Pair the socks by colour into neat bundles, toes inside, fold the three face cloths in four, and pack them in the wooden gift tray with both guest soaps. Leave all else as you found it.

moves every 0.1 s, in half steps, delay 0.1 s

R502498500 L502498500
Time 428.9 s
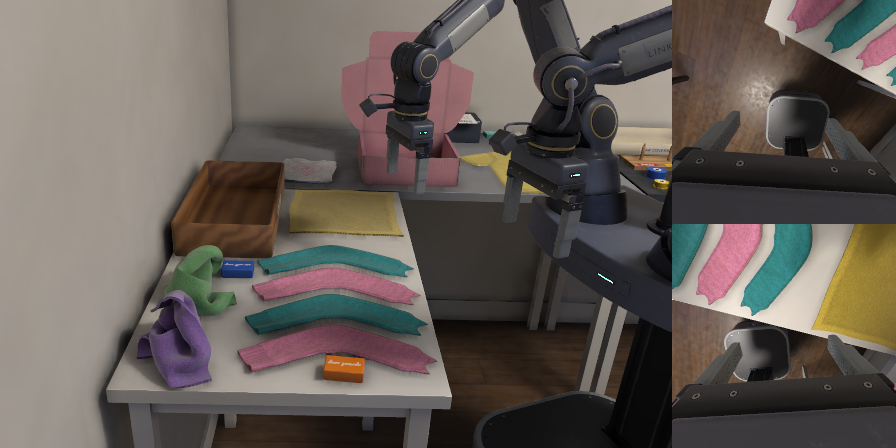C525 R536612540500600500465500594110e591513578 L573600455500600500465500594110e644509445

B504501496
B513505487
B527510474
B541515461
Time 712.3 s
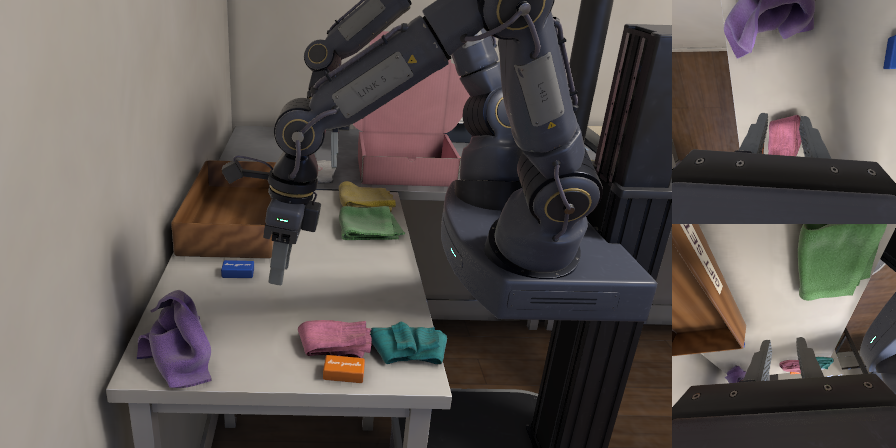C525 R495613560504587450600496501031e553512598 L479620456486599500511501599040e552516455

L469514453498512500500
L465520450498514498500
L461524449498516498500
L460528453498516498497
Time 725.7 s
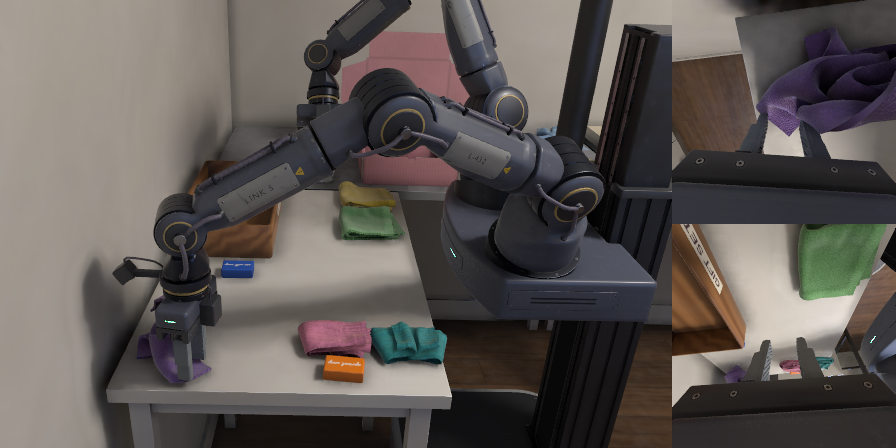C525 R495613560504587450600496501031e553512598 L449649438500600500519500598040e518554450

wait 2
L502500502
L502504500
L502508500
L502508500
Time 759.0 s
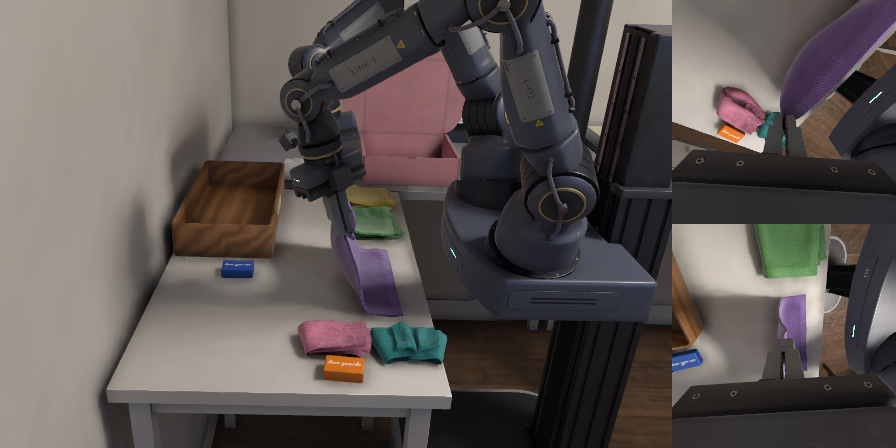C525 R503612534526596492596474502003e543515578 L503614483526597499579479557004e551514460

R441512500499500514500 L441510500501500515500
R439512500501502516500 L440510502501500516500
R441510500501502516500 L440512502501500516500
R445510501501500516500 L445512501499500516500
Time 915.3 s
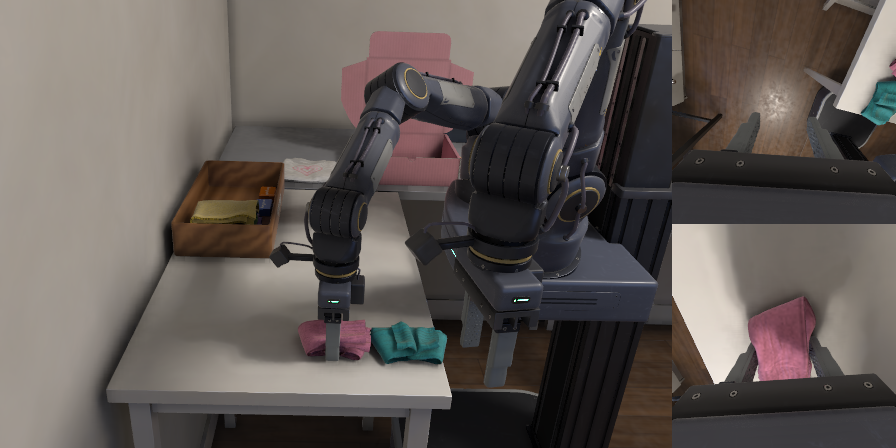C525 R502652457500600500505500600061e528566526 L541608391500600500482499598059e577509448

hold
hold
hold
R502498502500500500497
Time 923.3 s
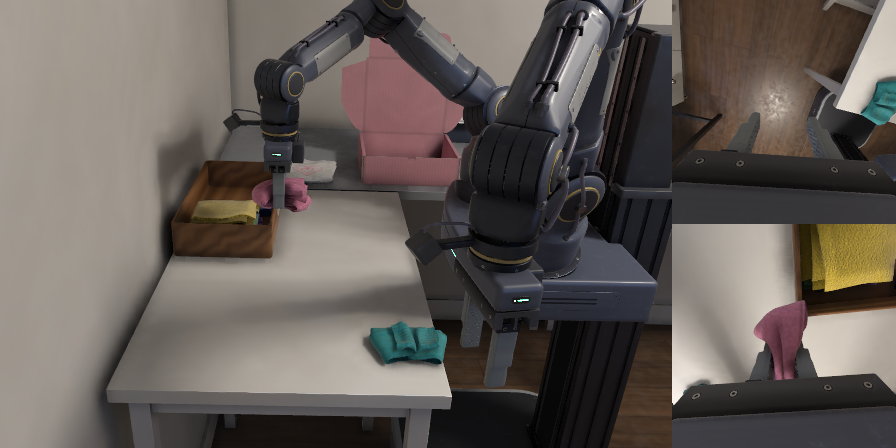C525 R474619524500600500501500600022e522535582 L541608391500600501482499598059e576510448

R476496569
R478496567500498500500
R476496569
R476498569
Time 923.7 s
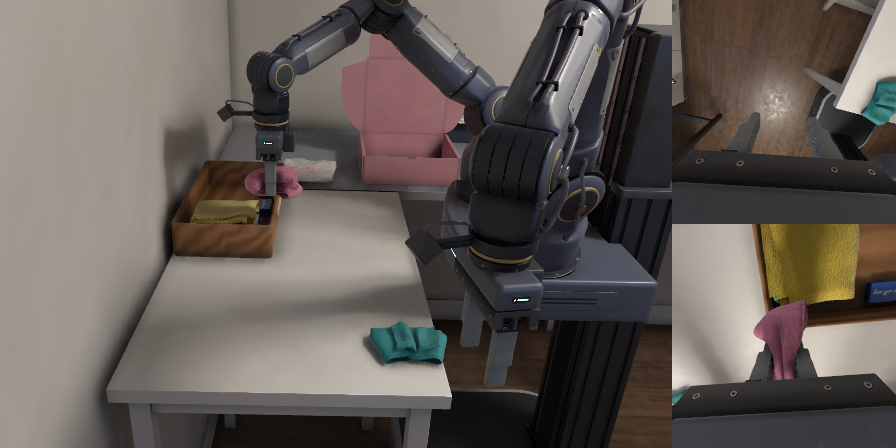C525 R469618538500600500501500600022e523534590 L541608391500600500482499598059e576510448

R476498567
R476496567
R476496567e500510533
R476498567
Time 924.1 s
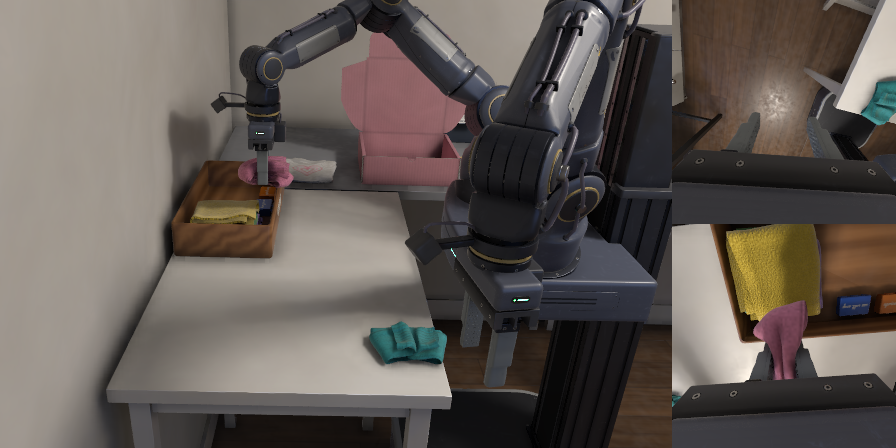C525 R464618551500600499500501600022e524534597 L541608391500600500482499598059e576510448

R476500567
R474500566
R475502564
R474504566
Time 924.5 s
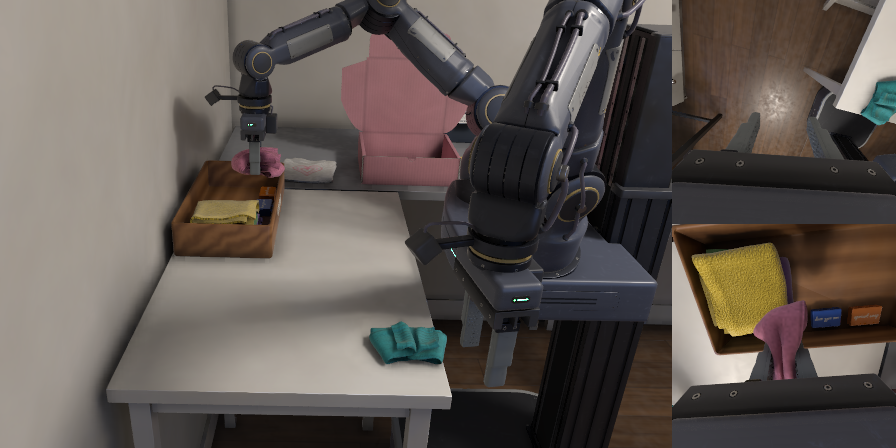C525 R459618565500600499500501600022e524536603 L541608391500600500482499598059e576510448

R474506566
R472506566
R472508566
R473510564
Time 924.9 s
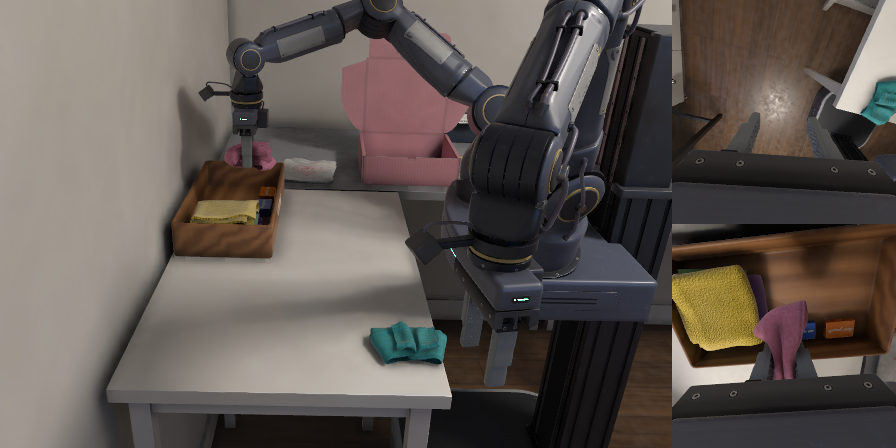C525 R453619578500600499500501600022e523539607 L541608391500600500482499598059e576510448

R475512564
R473514564
R473516564e484538517
R474520560
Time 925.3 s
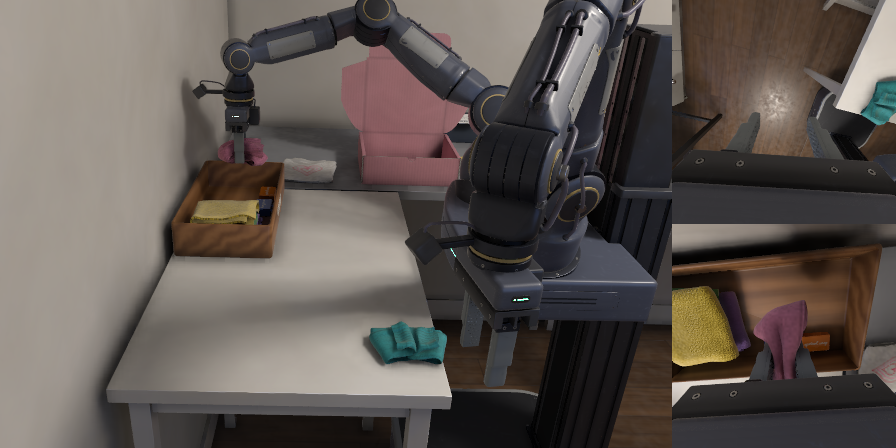C525 R447622592500600499500501600022e521544610 L541608391500600500482499598059e576510448

R478530557
R482540549
R484552538
R488560530
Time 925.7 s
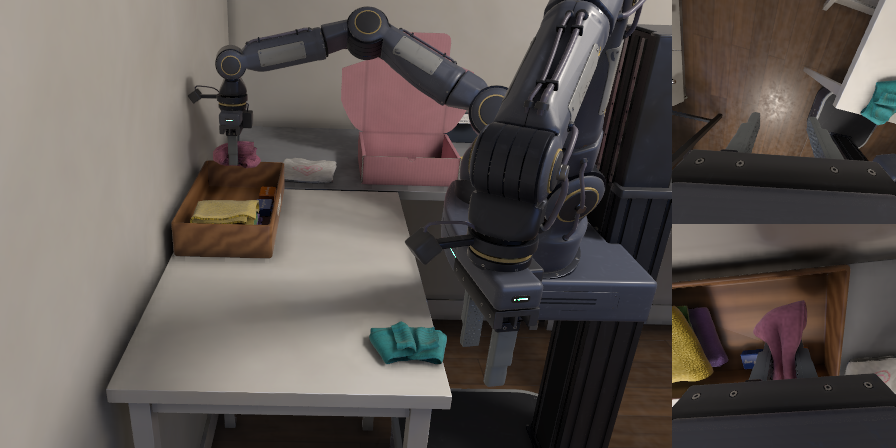C525 R442628603500600499500501600022e518552613 L541608391500600500482500598059e577510448

R492562519
R496556509
R500550502
R500544502
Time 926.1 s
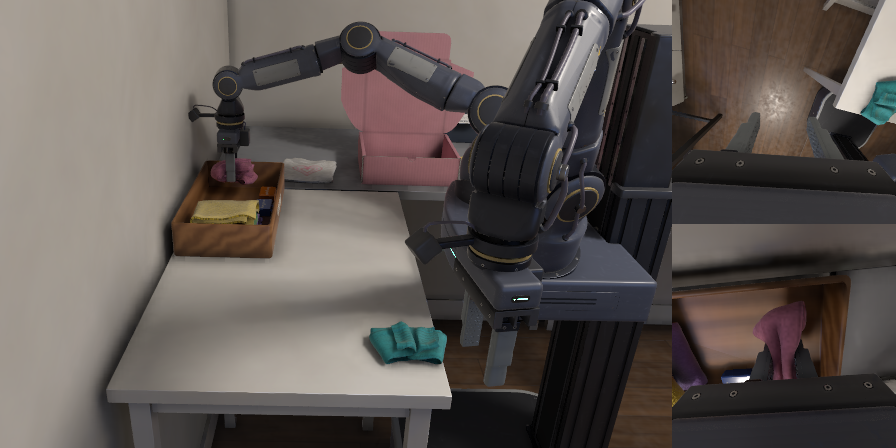C525 R439641607500600499500501600022e515560614 L541608391500600500482500598059e577510448

R500536502
R500528500
R502516500
R502510500
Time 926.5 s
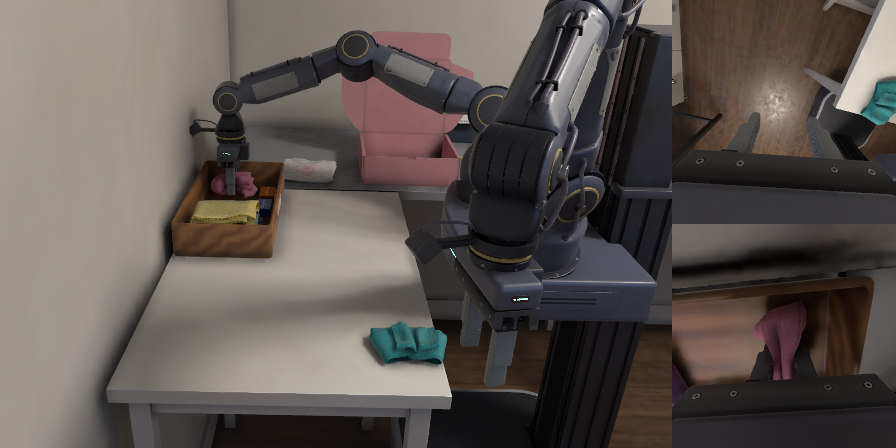C525 R439649608500600500500500600022e513565614 L541608391500600500482500598059e577510448

R502504500
hold
hold
hold
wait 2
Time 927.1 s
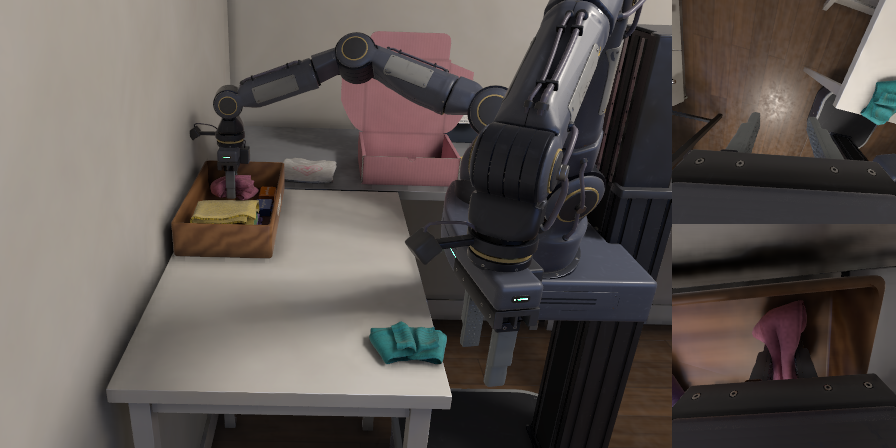C525 R439650607500600500500500600022e513566614 L541608391500600500482500598059e577510448

R502498498
hold
hold
hold
R502500500500500500505
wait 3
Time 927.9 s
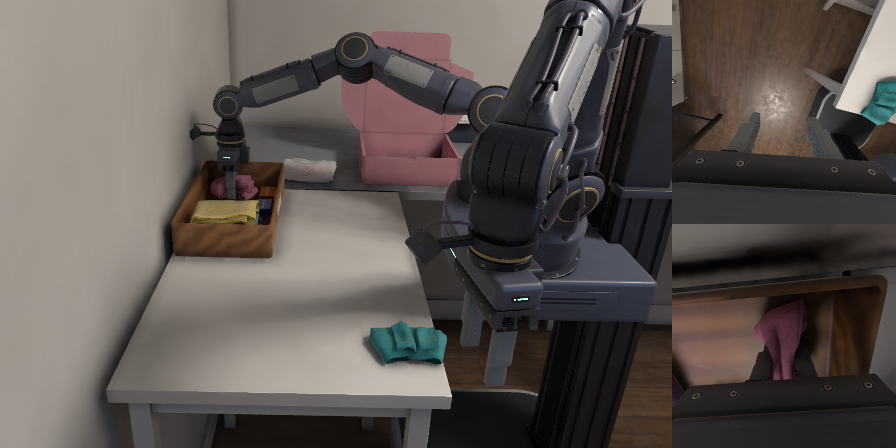C525 R439650607500600500500500600022e513565614 L541608391500600500482500598059e577510448

hold
hold
R502498500500500500511
hold
R502498500500500500512
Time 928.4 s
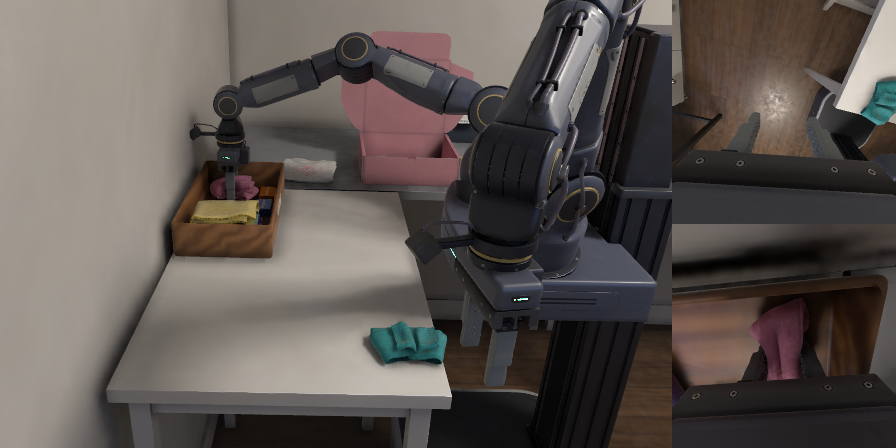C525 R439650607500600500500500600039e513566614 L541608391500600500482500598059e577510448

hold
R502498500500500500511
hold
R500498500500500500511
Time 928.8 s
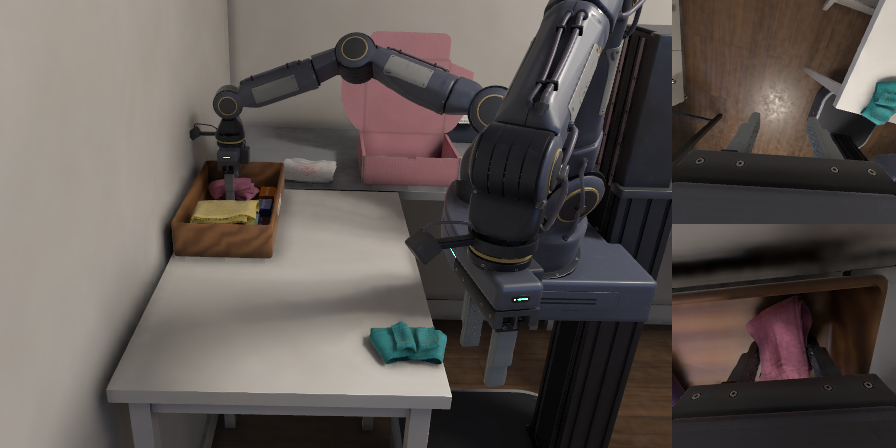C525 R439650607500600500500500600062e513566614 L541608391500600500482500598059e577510448

hold
R502498498500498500505
hold
R502498500
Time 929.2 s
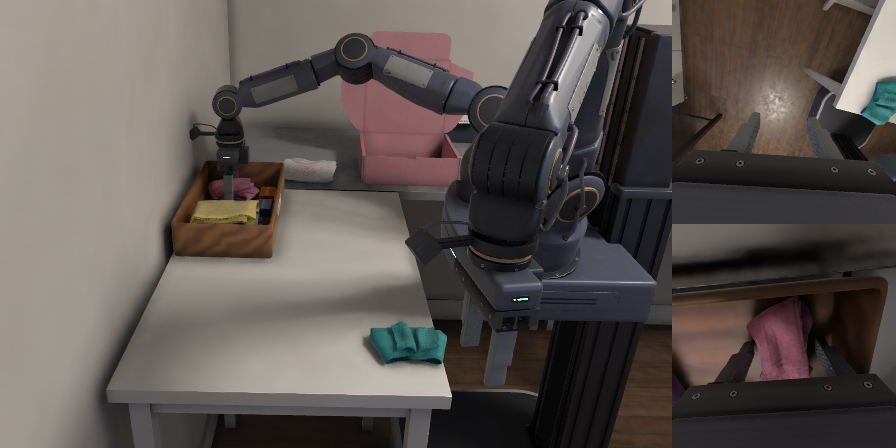C525 R439650607500600500500500600078e513566613 L541608391500600500482500598059e577510448

hold
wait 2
R502496500
R502490500
R502480500
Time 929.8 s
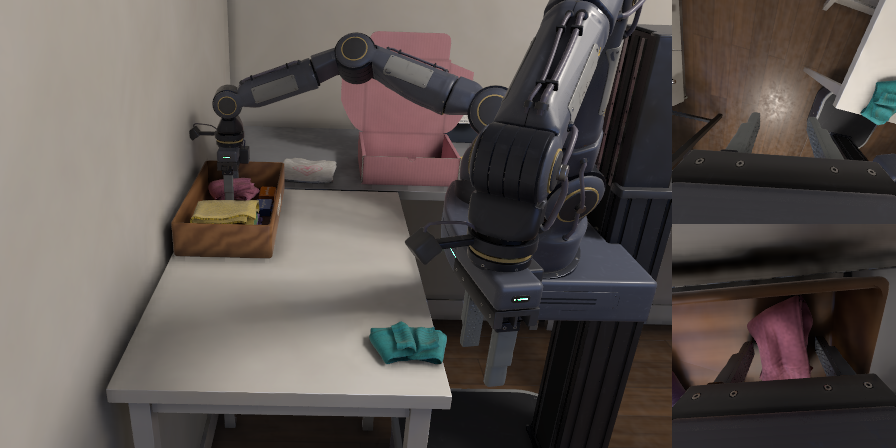C525 R439650607500600500499500600078e513566613 L541608391500600500482500598059e577510448

R502466500
R502454500
R502446500
R504444499
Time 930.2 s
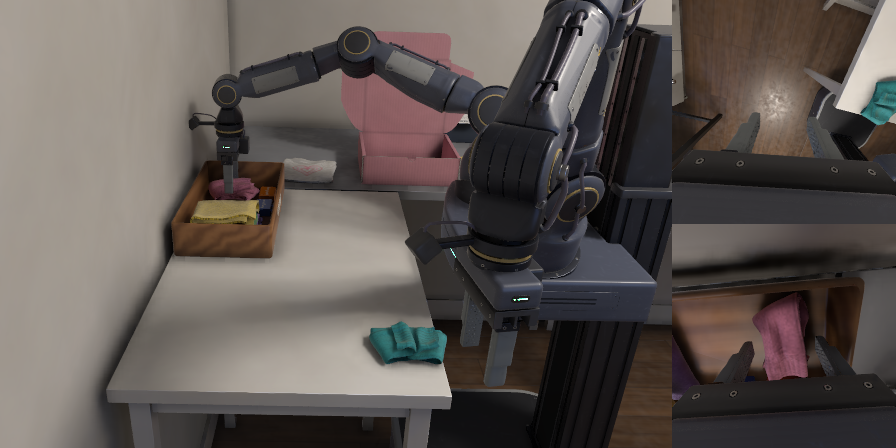C525 R439643607500600500499500600078e514562613 L541608391500600500482500598059e577510448

R507442495e508476502
R507446493
R507452493
R508462491
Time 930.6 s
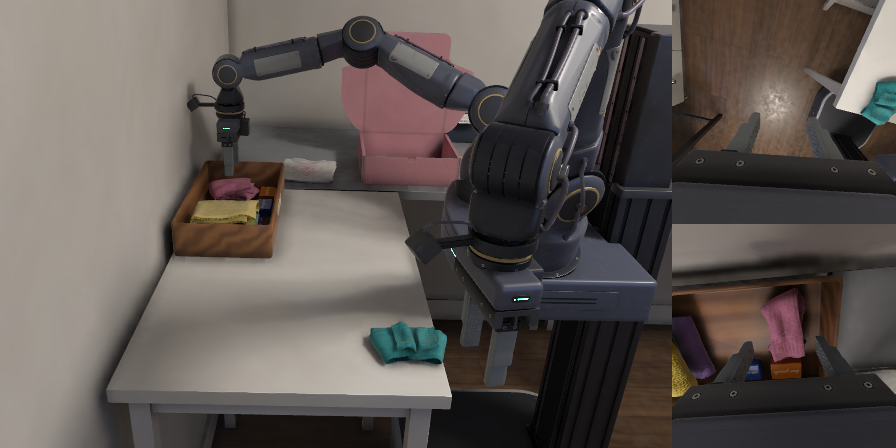C525 R440631606500600500499500600078e516557614 L541608391500600500482500598059e577510448

R507474495
R505486497
R504494499
hold
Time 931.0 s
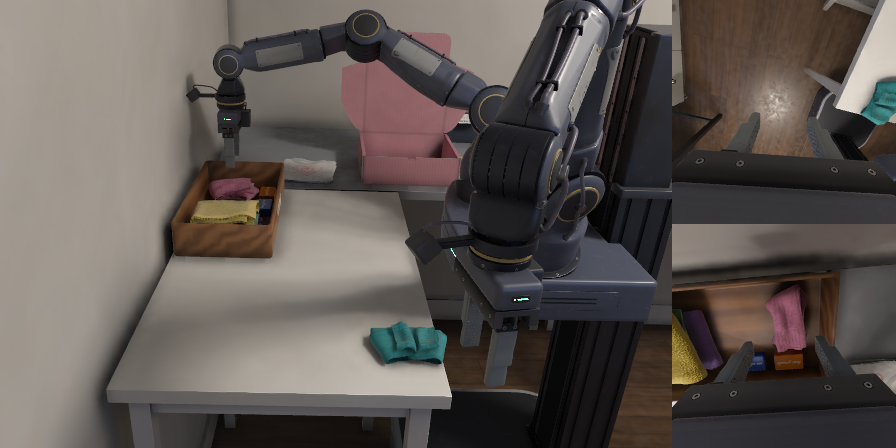C525 R441627605500600500499500600078e517553613 L541608391500600500482500598059e577510448

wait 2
R503496496
R506492489500498500497
R513486478500494500500
R518480469500490500500
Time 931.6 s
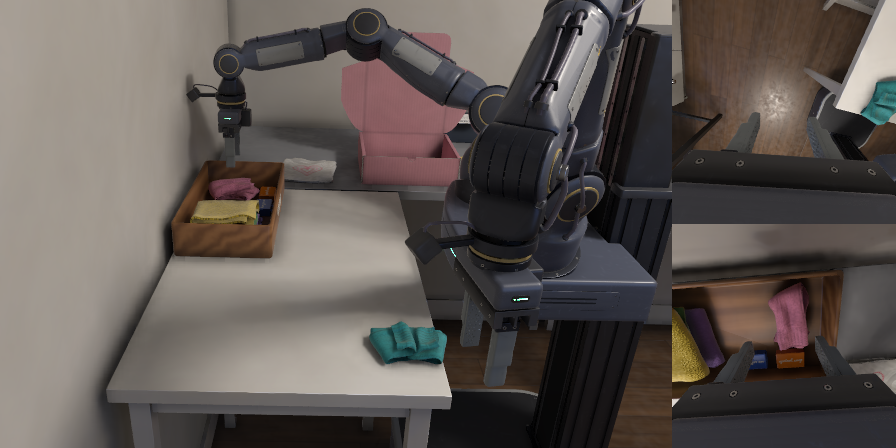C525 R441626603500600500498500600078e518552613 L541608391500600500482500598059e577510448

R523472456500486498500
R528466444500482498492
R533466435500480498500
R537466430498480498495
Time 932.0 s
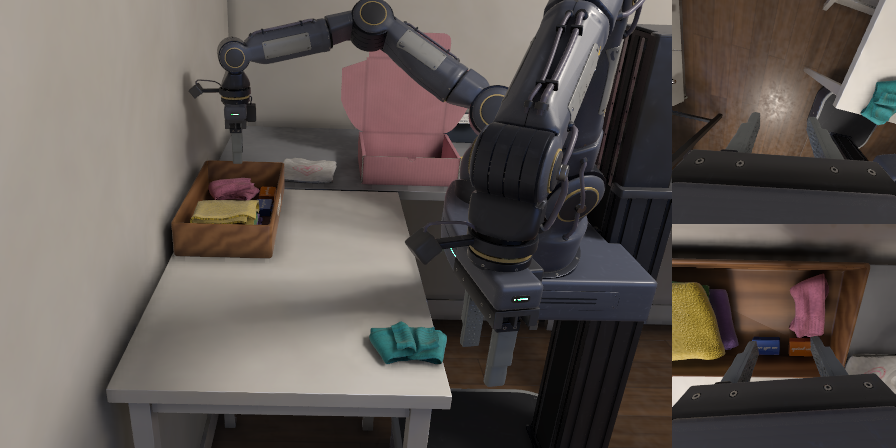C525 R446620593501600500487500599067e520546611 L541608391500600500482500598059e577510448

R539470426499478496500
R540476424499476496495e507482485
R540486422499476496500
R540494422499478496495
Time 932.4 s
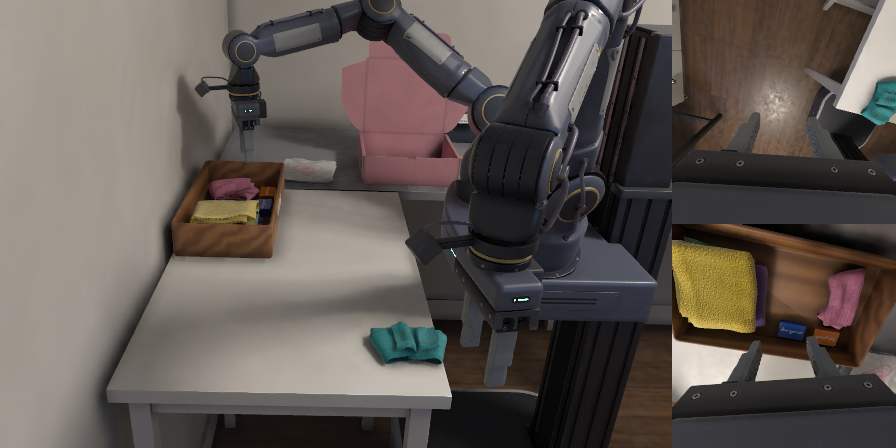C525 R454615578503600500471501596057e523540608 L541608391500600500482500598059e577510448

R542498423499478496500
R542500421498478498494
R540500422498478498500
R540500422499478496495
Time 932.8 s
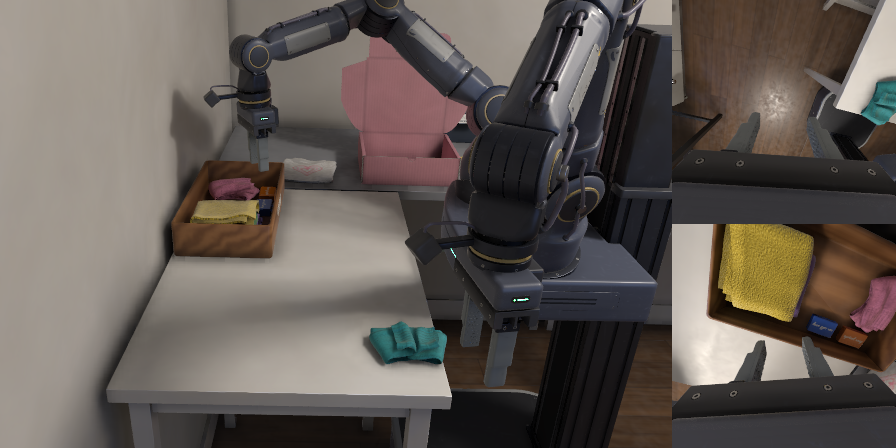C525 R462615561505600501456502590046e523537603 L541608391500600500482500598059e577510448

R542500421497476493500
R542500421497478493495e487506471
R542500421497478495500
R542500421497476495495
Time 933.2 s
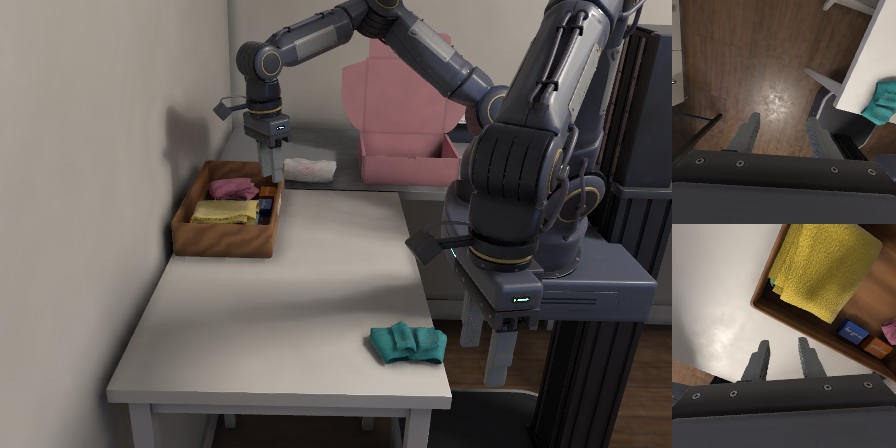C525 R471615544510600501443505582036e521537596 L541608391500600500482500598059e577510448

R544500421497476495500
R542502425497478495495
R544500423497476495500
R542500423497476493496
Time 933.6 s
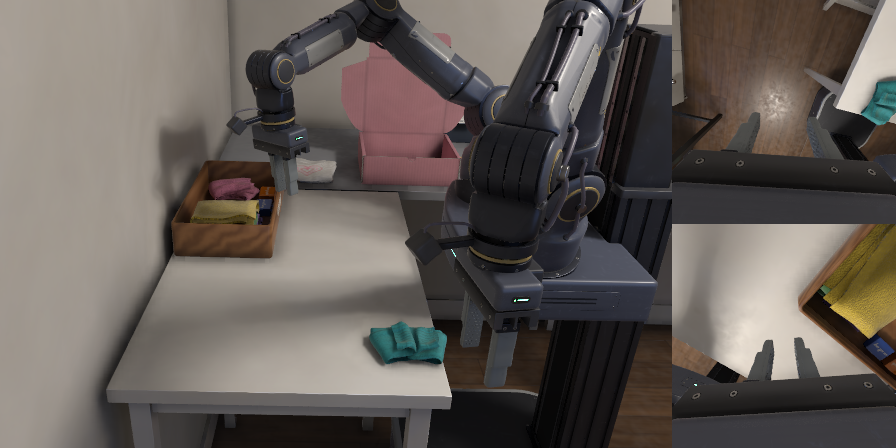C525 R479615528513599501430509571026e519538588 L541608391500600500482499598059e576510448

R544500421497476493500
R544502421497476495497e487520451
R544502425495476495500
R544504425495474495496
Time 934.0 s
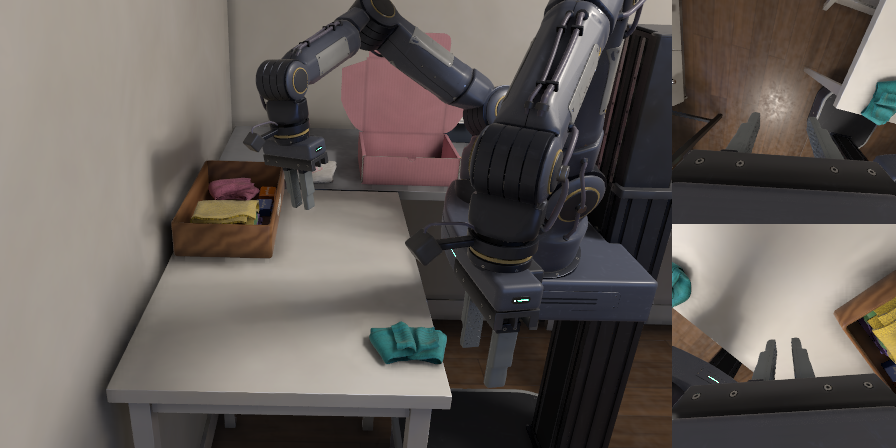C525 R488616511517599502419513557019e517540578 L541608391500600500482500598059e576509448

R544506425495472495500
R546508426495468495497
R548510426493466495500
R545512429493466495500
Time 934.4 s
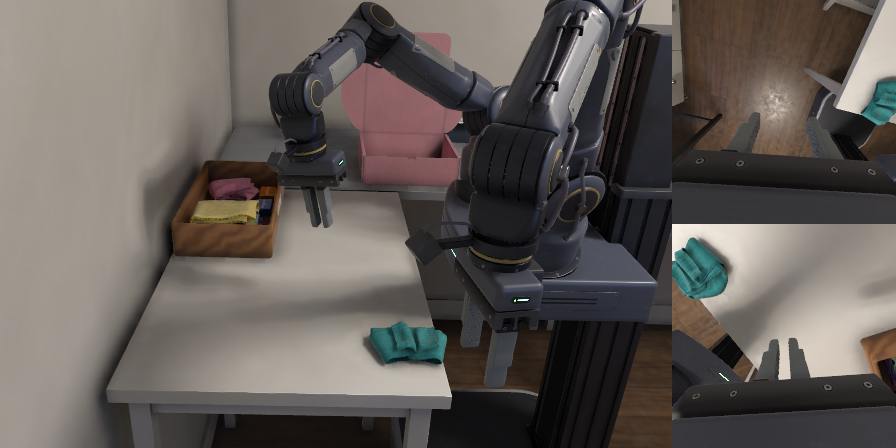C525 R497617495520598502409518538012e516545566 L541608391500600500482499598059e577509448

R544514431493466495500
R545516429493466495496
R544520431493468495500
R544524431493468495500
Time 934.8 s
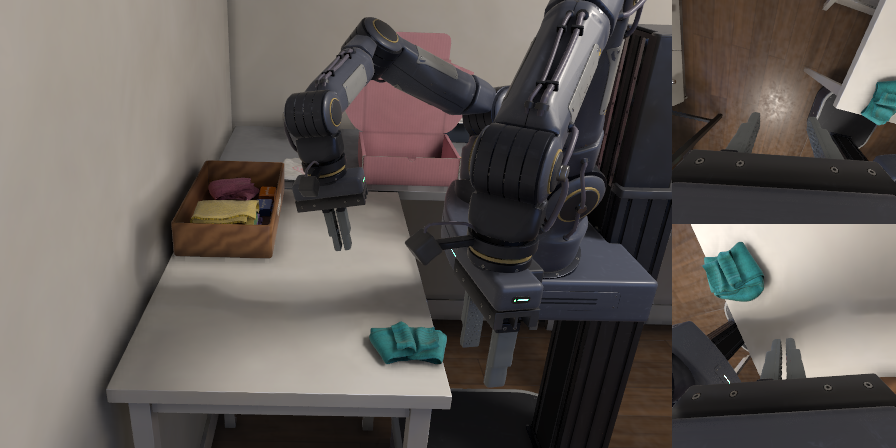C525 R506621480524597503404523514005e517550553 L541608391500600500482500598059e577509448

R544526431493470493500e513548437
R544530431493472493495
R540538433493478493500
R535542436495486493500
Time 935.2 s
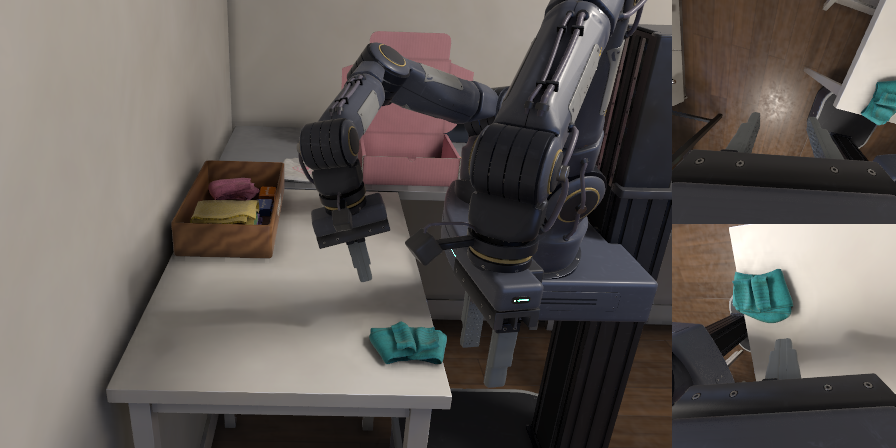C525 R515627466528596505405529492000e520559539 L541608391500600500482499598059e577510448

R527552448497492493500
R518556461499498494500
R511552474
R509544484500500498500
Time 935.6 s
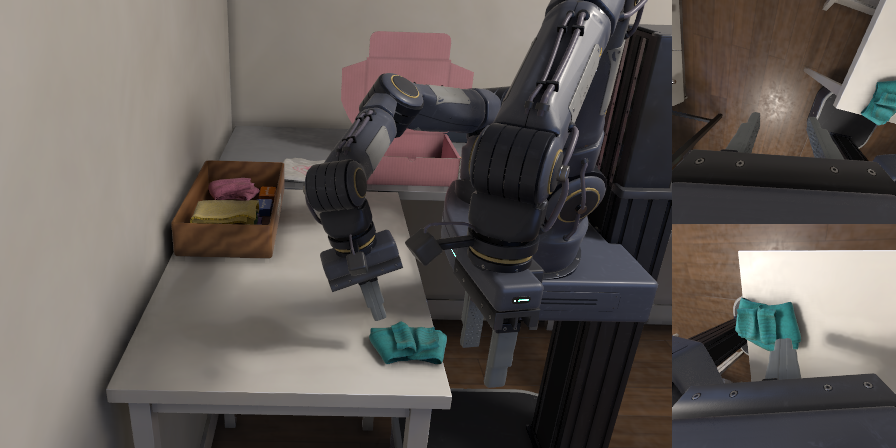C525 R520638455533594505407534487000e525570527 L541608391500600500482500598059e577510449

R506528491
R505516495
R502506498
hold
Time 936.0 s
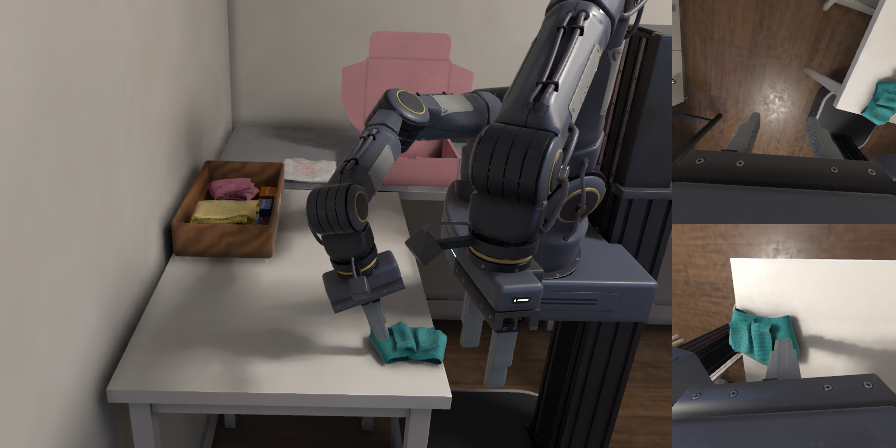C525 R521644453534594506407534487000e528576523 L541608391500600500482499598059e577510449

hold
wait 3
R501498504
hold
hold
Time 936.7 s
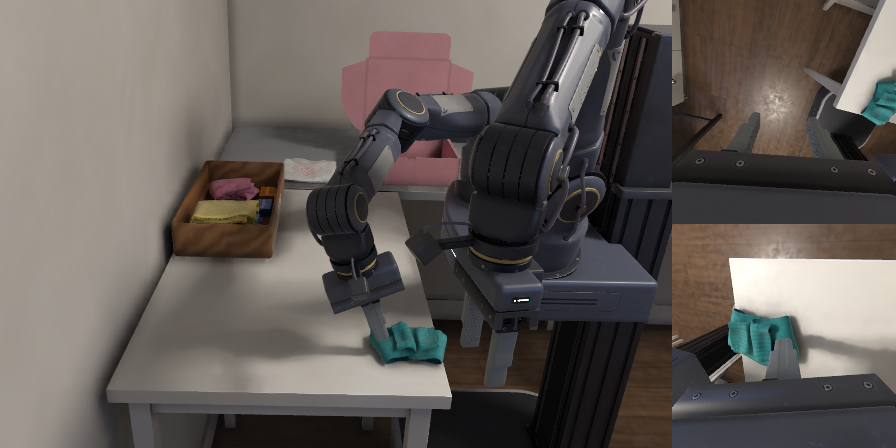C525 R521644453533594505407534487000e528576523 L541608391500600500482499598059e577510449

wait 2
R503498505
R503498505498500498500
R505500507
R507504507
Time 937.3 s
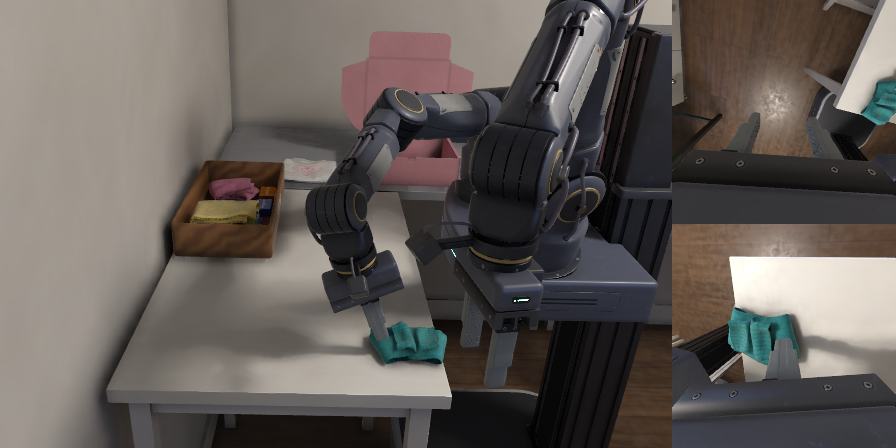C525 R521644454534594505407535487000e527576523 L541608391500600500482499598059e577510449

R507504507
R504504509
R503504507
R503504507
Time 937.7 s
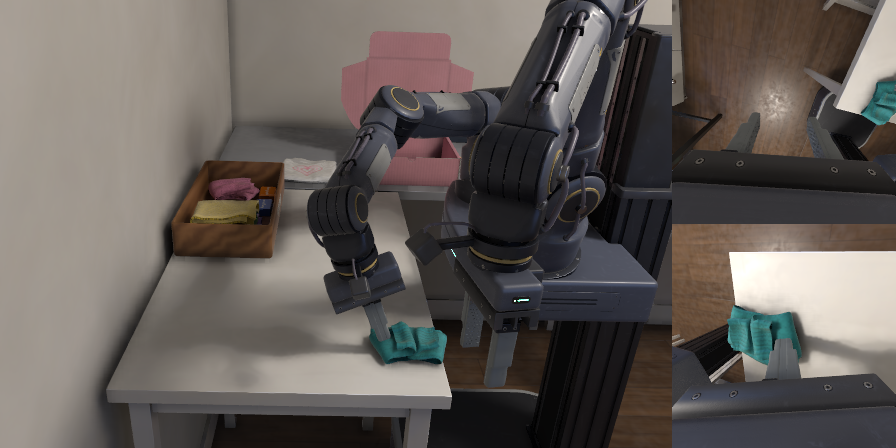C525 R521645455535594505407535487000e526575525 L541608391500600500482499598059e577510449

R503506505
R501506504
R502506502
R504506503
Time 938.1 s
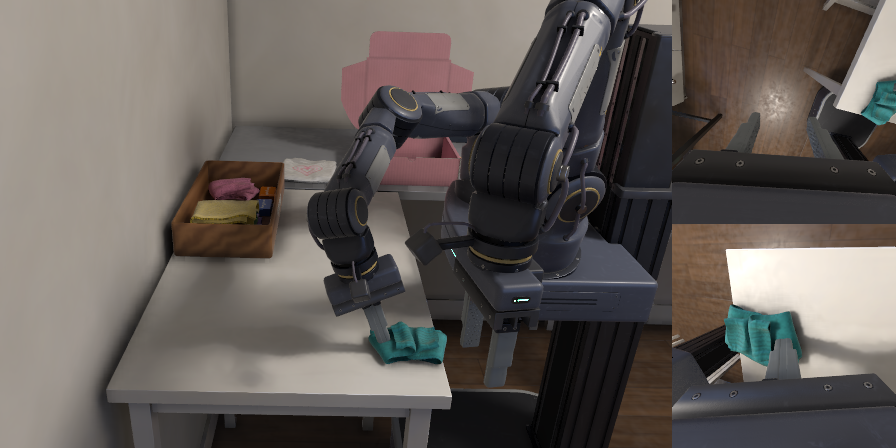C525 R521647455535594505407535487000e525576526 L541608391500600500482499598059e577510449

R504506503
R502506502
R502508502
R502508502
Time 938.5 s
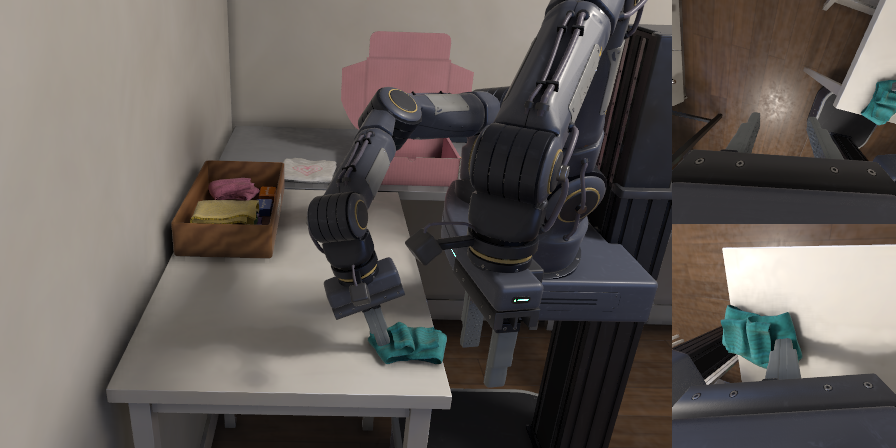C525 R521648455535594505407535487000e525576526 L541608391500600500482499598059e577510449

R502508502
R502506502
R502506502
R502498502
